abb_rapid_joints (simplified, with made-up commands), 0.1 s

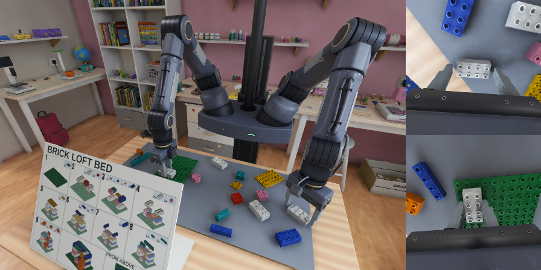R joints -13 51 -22 97 -6 35 95, 493 -206 34, 0 0 -100, -100 1 0, 30. L joints 8 46 -4 93 -27 40 -25, 500 280 37, 0 0 -100, -57 -82 0, 77. Torso joints 541. Base. Camera 994 162 557, -79 -33 -51, -39 92 0
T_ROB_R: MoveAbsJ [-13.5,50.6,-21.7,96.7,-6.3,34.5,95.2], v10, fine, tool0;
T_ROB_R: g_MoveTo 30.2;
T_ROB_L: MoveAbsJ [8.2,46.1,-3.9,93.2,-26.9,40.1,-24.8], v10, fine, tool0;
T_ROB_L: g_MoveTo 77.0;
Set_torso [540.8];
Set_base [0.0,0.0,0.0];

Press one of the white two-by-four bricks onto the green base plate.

T_ROB_R: MoveAbsJ [-13.1,50.6,-21.5,96.8,-6.1,34.2,94.9], v20, fine, tool0;
T_ROB_R: g_MoveTo 0.0;
T_ROB_L: MoveAbsJ [8.1,47.2,-4.4,93.3,-27.3,38.7,-24.3], v80, fine, tool0;
Set_base [0.1,0.0,0.0];
